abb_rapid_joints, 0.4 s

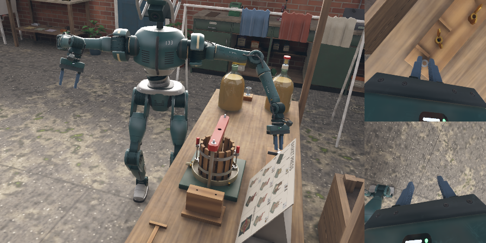R joints 112 95 -97 131 -103 92 9, 364 -417 321, 35 -19 -92, 37 -87 32, 60. L joints 72 85 -120 66 -53 23 -25, 365 678 37, 41 10 -91, 25 -97 0, 17. Torso joints 354. Base. Camera 1811 193 913, -89 -2 -46, -5 100 5
T_ROB_R: MoveAbsJ [111.6,94.7,-96.8,130.9,-102.6,91.9,9.5], vmax, fine, tool0;
T_ROB_R: g_MoveTo 60.0;
T_ROB_L: MoveAbsJ [72.5,84.6,-120.3,65.6,-53.0,23.1,-25.2], vmax, fine, tool0;
T_ROB_L: g_MoveTo 17.5;
Set_torso [354.4];
Set_base [0.0,0.0,0.0];

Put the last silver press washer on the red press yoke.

T_ROB_L: MoveAbsJ [75.8,87.4,-119.3,68.4,-60.4,25.9,-20.1], vmax, fine, tool0;
T_ROB_L: g_MoveTo 0.0;
Set_base [0.2,-0.1,0.0];
